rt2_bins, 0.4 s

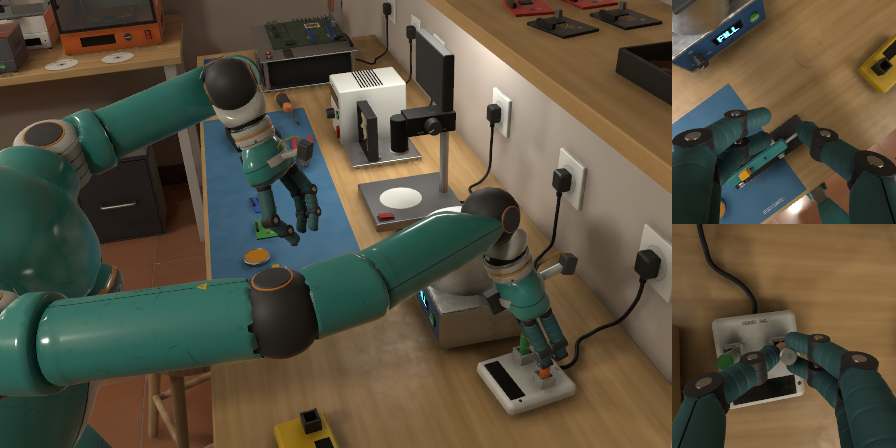R 759 -204 80, 34 -12 -93, 5 -99 15, 3, tips 0 -11 145, 12 9 147, -12 9 147. L 457 16 204, 28 -23 -93, -63 -78 0, 21, tips 0 20 146, 12 -19 147, -12 -18 146. Camera 389 -846 747, 12 84 -53, 98 -19 -7

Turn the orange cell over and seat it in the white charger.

0 128 128 122 128 128 128 255 128 128 128 128 128 128 128 128 128 128 128 128 128 128 128 212 128 128 128 128 128 128 128 128 128
